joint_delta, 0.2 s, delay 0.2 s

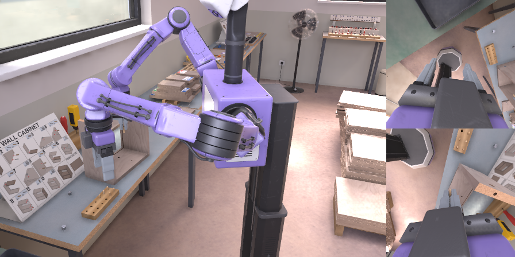R joints 155 24 17 117 -23 -58 -42, 447 -221 1072, 0 0 -100, 100 2 0, 6. L joints 139 59 55 109 78 112 -150, 460 280 1172, 0 0 -100, 41 -91 0, 67. Torso joints 829. Base. Camera 319 1097 1663, -11 -90 -42, -99 12 1

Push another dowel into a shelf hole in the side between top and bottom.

R525498342470555540650494 L500499500500500500500500 B500500500
